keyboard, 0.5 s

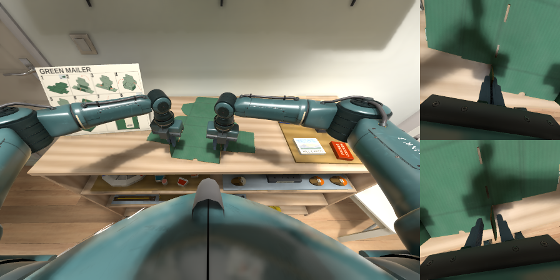R 41 462 355, -4 100 1, 99 4 -12, 30. L -161 467 381, 0 100 0, 99 0 -15, 2. Base. Head -1 49. Camera 513, 0 76 65, 100 0 0

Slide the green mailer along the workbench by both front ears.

R> d5 f1 l2 x6 L> z2
